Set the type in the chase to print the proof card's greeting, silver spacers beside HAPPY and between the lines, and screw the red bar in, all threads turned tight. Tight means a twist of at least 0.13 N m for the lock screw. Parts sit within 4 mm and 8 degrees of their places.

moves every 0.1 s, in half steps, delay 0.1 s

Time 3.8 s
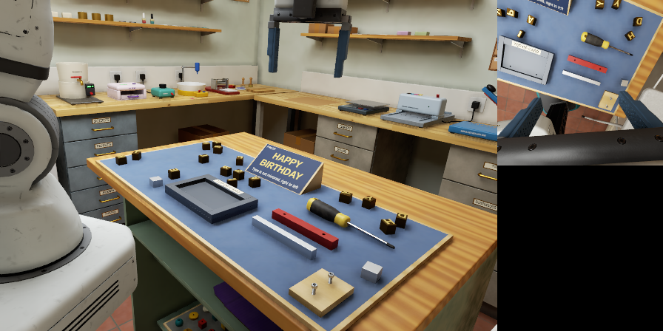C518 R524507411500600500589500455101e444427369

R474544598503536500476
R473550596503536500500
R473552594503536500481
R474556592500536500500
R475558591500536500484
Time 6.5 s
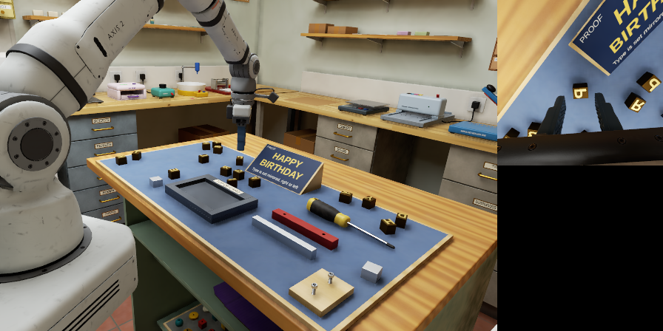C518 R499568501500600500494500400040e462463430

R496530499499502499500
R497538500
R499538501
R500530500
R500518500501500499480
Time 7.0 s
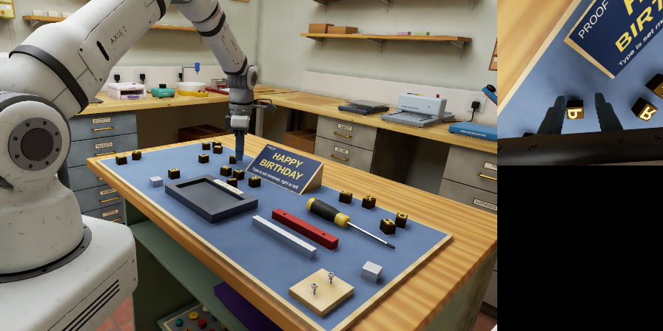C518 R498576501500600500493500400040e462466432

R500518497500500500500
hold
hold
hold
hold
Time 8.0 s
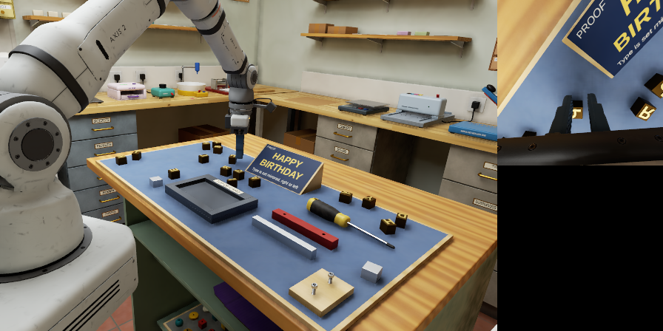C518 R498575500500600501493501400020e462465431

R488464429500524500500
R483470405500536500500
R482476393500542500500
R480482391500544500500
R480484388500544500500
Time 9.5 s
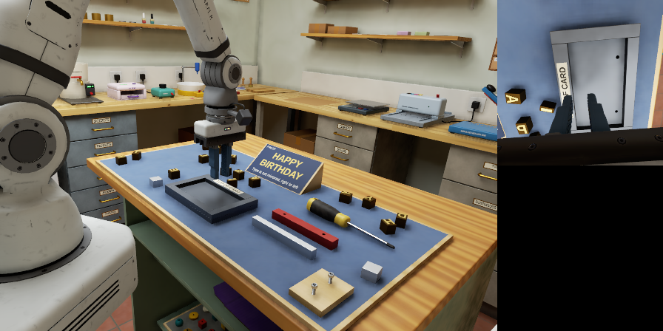C518 R488568440500600500425500434020e453435395

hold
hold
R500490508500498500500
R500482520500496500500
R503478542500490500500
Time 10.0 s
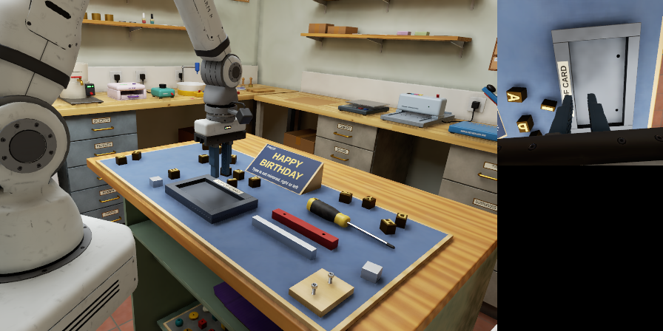C518 R488566441500600500425500434020e452435395

R506480568500482500510
R508488589500472500500
R508496598500468500516
R510502602500466500500
R508504603500466500506
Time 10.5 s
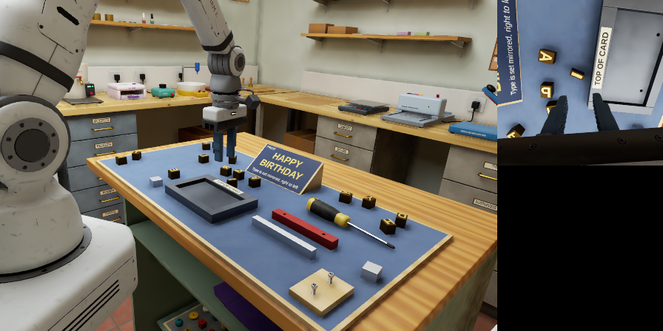C518 R489563458500600500438500421034e453439403

R508508603500464500500
R508510603500464500500
R508512603500466500500
R510514602503468500500
R508518592503470500500
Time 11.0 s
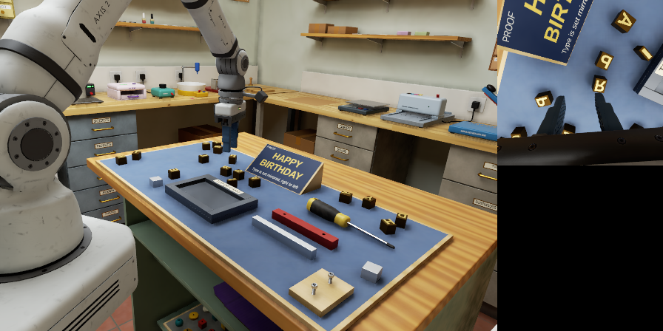C518 R492565488500600499469499405040e457451420

R508520578500476500500
R505520555500486500500
R502518533
R500510511
hold
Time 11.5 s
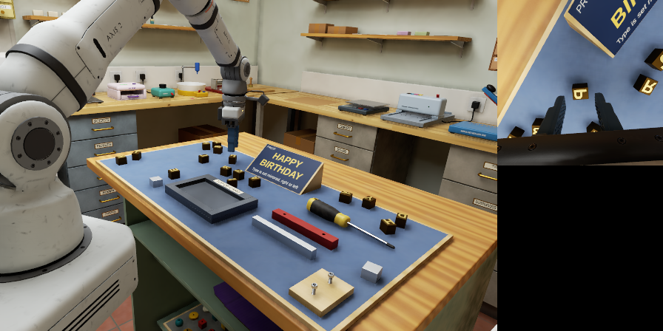C518 R493570504500600499483499401040e459464432

hold
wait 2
R501508499
R500518497
R500526497
R501528499
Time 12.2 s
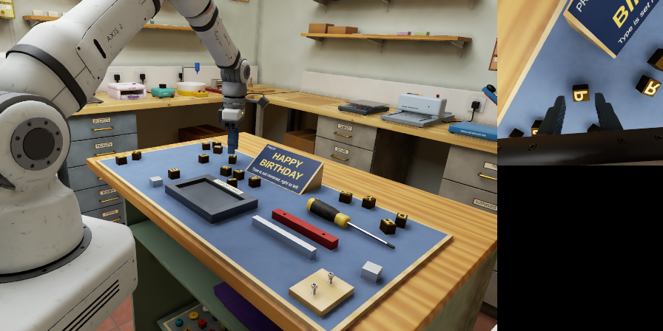C518 R493572504500600500483500401040e459465433

R501524499
R500518500
R499510499
hold
hold
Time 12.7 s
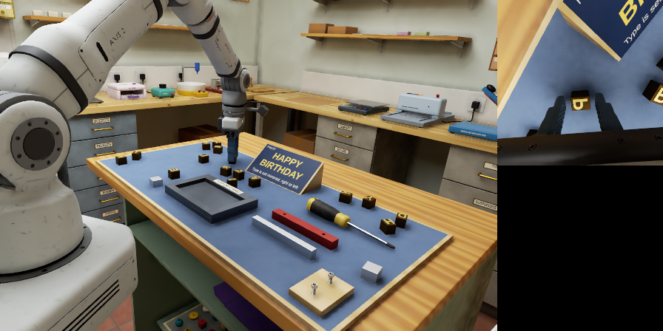C518 R493578504500600500483500401040e460467434

R500498500501500499480
hold
hold
hold
hold
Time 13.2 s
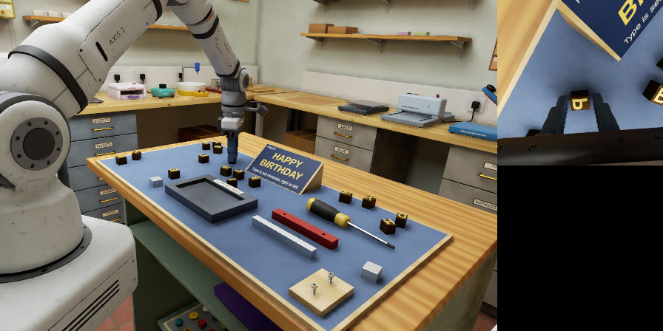C518 R493578503501600500483500401030e460467434

hold
R500498500
R500486500500500500494
R500474497
R500464486500502500500
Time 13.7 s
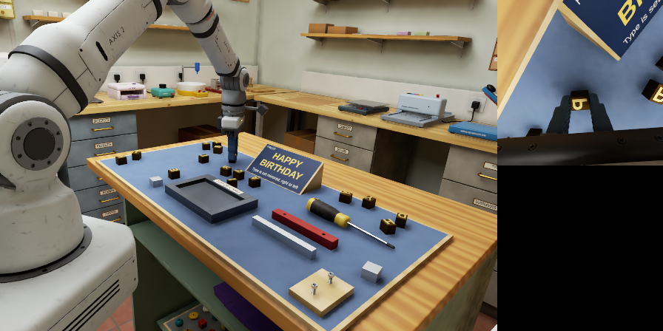C518 R493576504501600500483500401025e460466434

R498464470499506501500
R495466439499516501500
R492468411500526500500
R490472393500534500500
R489478388500538500500
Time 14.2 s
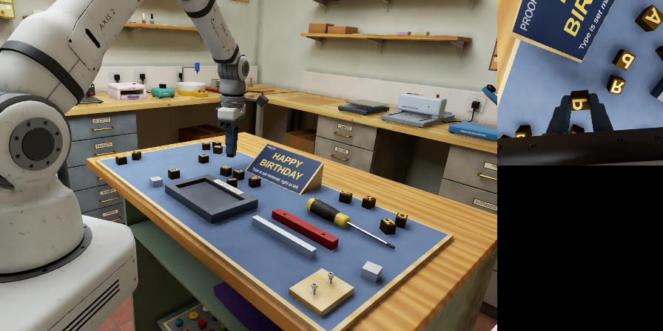C518 R492568489501600500470501405025e458455425

R490484387499540501500
R490486384499538501500
R489490383500538500500
R490494384500538500500
R490500393499536501500
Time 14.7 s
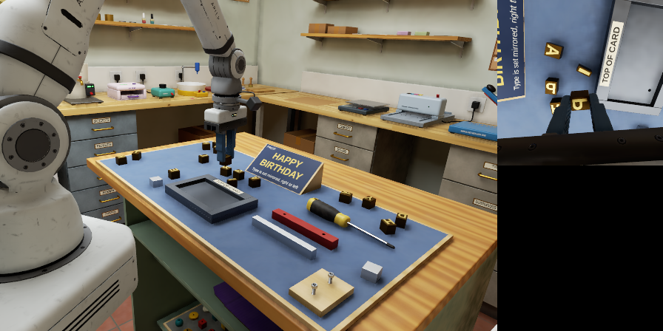C518 R489564459500600501438501421025e454440406

R492508402499530501500
R495514431499518499500
R495516459499508499500
R498510484
R500504494
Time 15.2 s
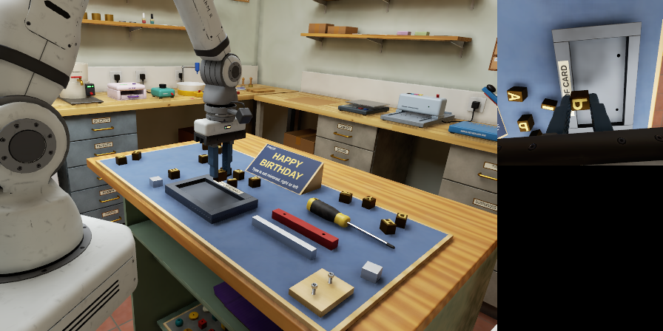C518 R488567441501600500425501434025e452435395

hold
hold
R499508501
R497518500499502501500
R497526500
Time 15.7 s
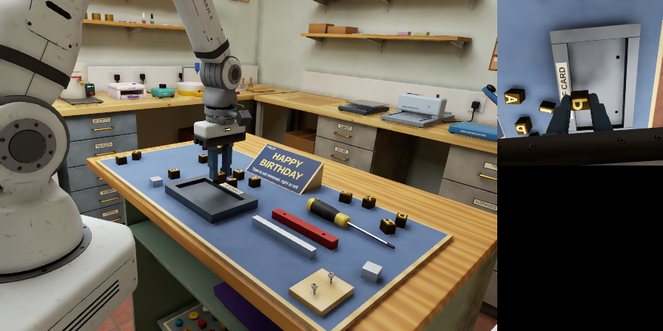C518 R487569440500600500425500434025e453435396

R500528500500500500500
R500524500
R500514500
R500508500
R500504500
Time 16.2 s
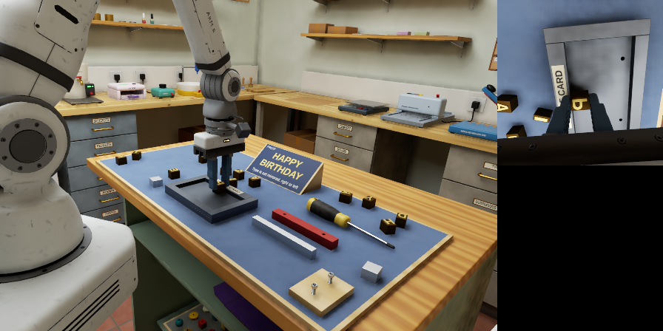C518 R487574440500600499425500434025e456438400

R500502500
R500500500500500500510
R500500500500500500505
hold
hold
hold
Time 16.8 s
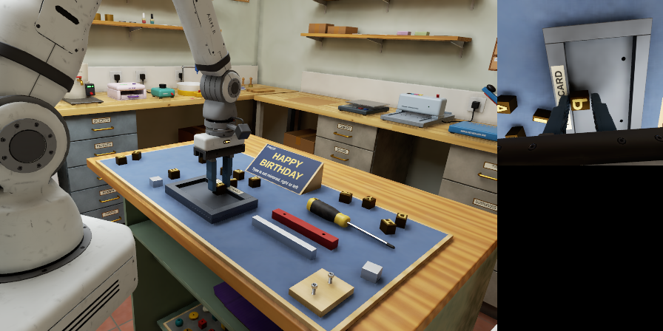C518 R487575440500600499425500434030e456438400

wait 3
R500488500
R499476501
R499470513500498500500
R497472531500494500500
R495476565500480500500
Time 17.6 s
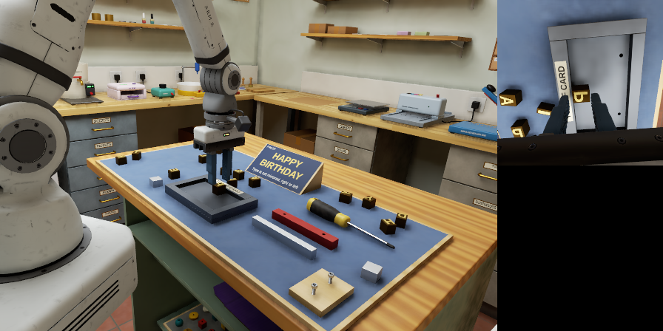C518 R487570442500600500425500434030e454437398

R492480591500466500503
R490484608500454500500
R490490613500446500500
R488494615500444500500
R490496616500444500500
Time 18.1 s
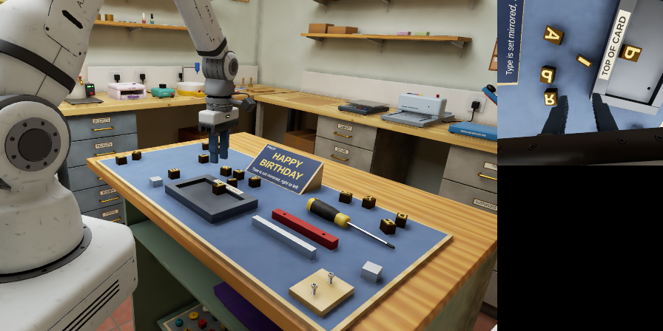C518 R485566467500600499454499411033e453441408

R491498615501444501500
R491500615501444501507
R490500613501444499500
R488502615501444499500
R488502615501444501500
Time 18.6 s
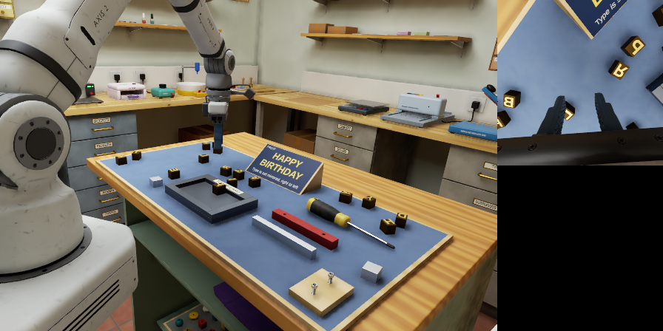C518 R482566497501600499504499400040e453453425

R491504615501444501500
R491506615500444500500
R490508613501446499500
R490510608503454500500
R493514596501464501500
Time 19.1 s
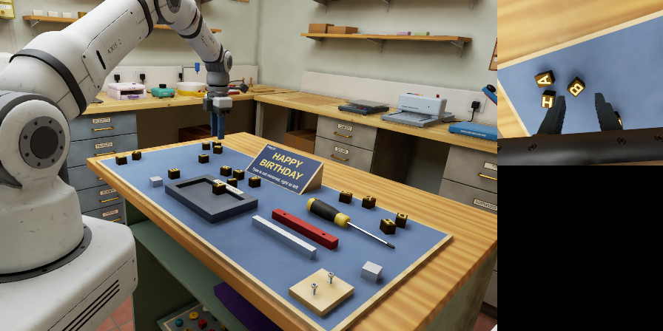C518 R480567527500600499552499415040e453475443

R495516571500478500500
R498516542501490499500
R499506518
hold
hold
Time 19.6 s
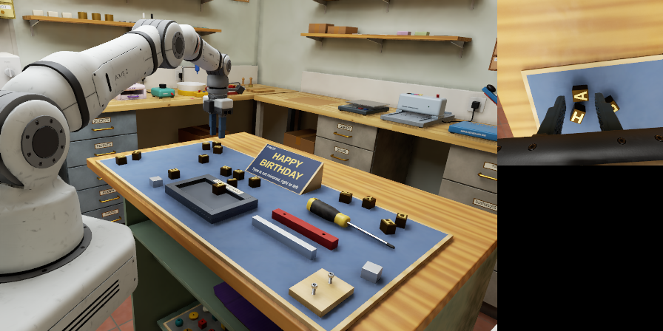C518 R479571540500600500564499423040e452497453

hold
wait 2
R501498501
hold
R501498499
hold
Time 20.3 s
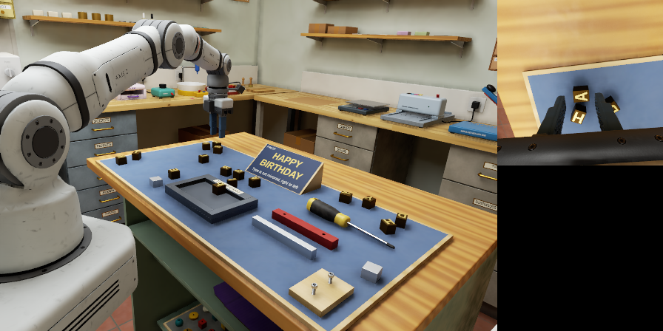C518 R479570541500600500563500423040e453497453

hold
R499508499
R499518499
R499526499
R499530499500502500500
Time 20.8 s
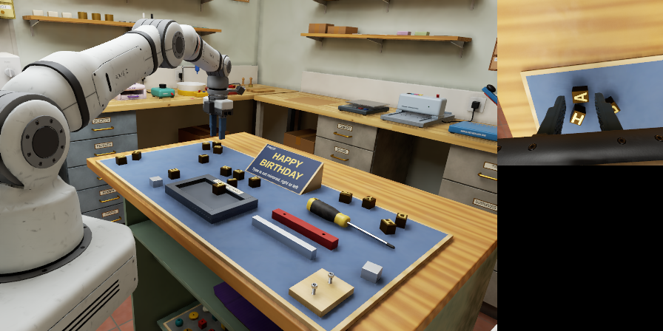C518 R479572540500600500563500423040e453497453

R499526499
R499518499500500500481
R501510499
hold
R500500500
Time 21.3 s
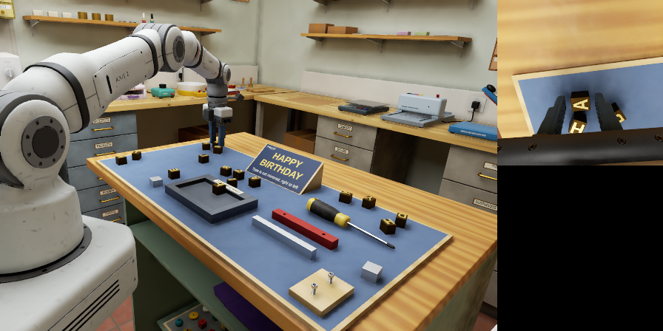C518 R479578540500600500563500422039e453499453

hold
hold
R500496500
R500486500500500500494
R500472500
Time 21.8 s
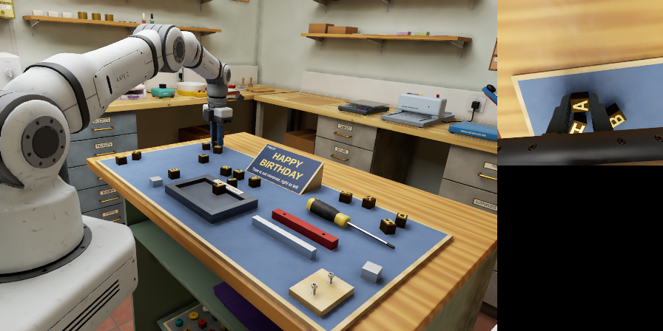C518 R479578540500600500563500422025e453499453

R500456497
R501448496
R501454484500502500500
R504466467500506500500
R508472441500518500500
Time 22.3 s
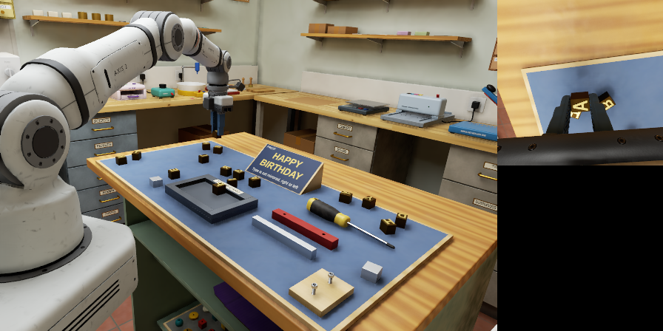C518 R479567538500600500562500422025e452493451

R512476416500530500500
R512482399500540500500
R512488394500546500500
R513492392499550501500
R514494391499550501500
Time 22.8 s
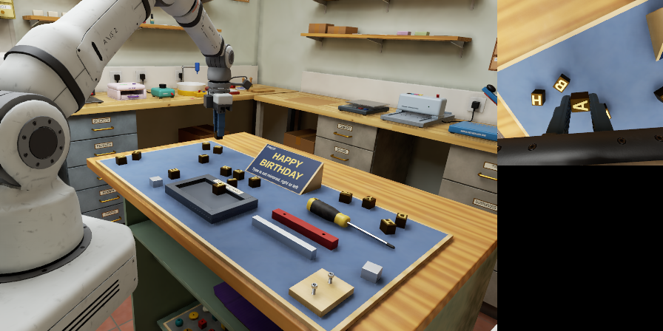C518 R482563518501600501538500408025e453467437

R514496391499550501500
R512498391500550500500
R512498391500550500500
R514498391500550500500
R514500391499550501500
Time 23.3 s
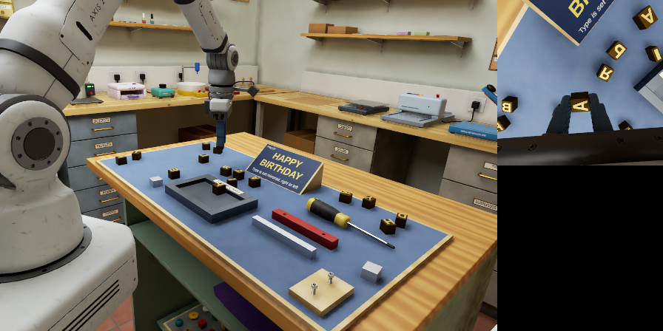C518 R485562489500600501493501400025e453450420

R513502392499550501500
R513502392500550500500
R513502392499550499500
R513504392497550500500
R514506394499548501500
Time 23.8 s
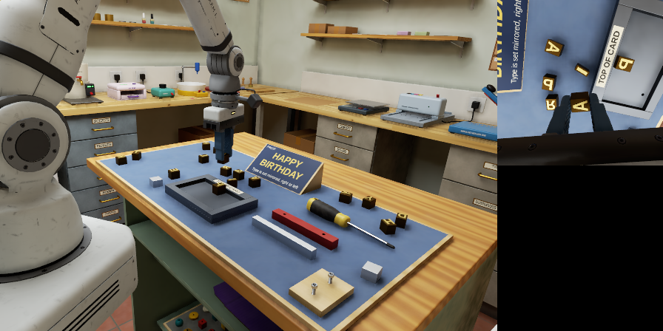C518 R489563458500600500445500416025e453439404

R513510401500540500500
R510512412500528500500
R508514438499516499500
R505514463
R501510484
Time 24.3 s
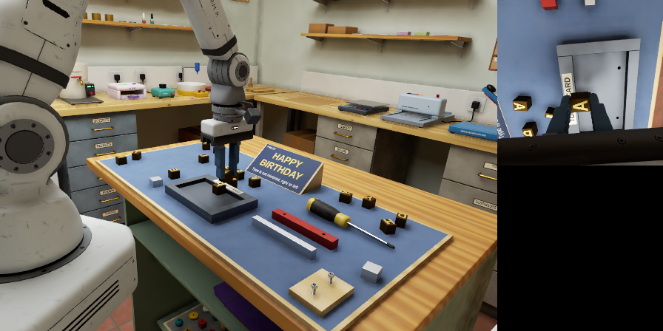C518 R492566436500600500425500434025e454435393

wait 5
R500500500
hold
hold
hold
R499508499
R497518500499502501500
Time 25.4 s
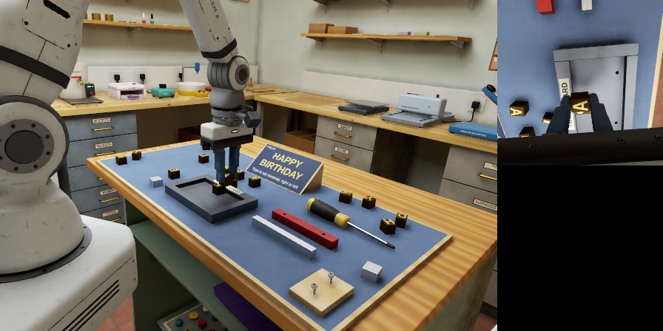C518 R492568435500600500425500434025e454435393

R499526501
R499528501500500500500
R499522501
R499514501
R499508501
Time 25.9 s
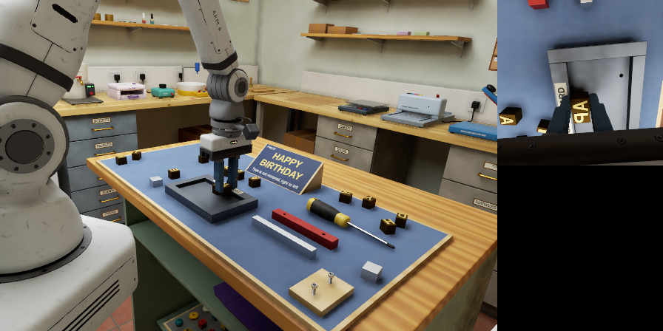C518 R491574435500600499424500435025e457437397

R499506501
hold
R500500500500500500510
R500500500500500500505
hold
hold
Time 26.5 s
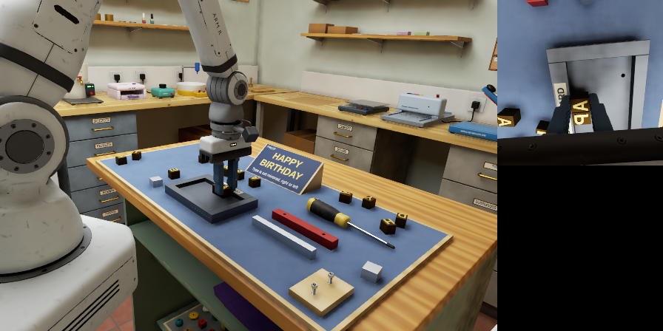C518 R491575436500600499424500435025e458438398

hold
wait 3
R500488500
R501474499
R513468496500498500500
R531470488500494500500
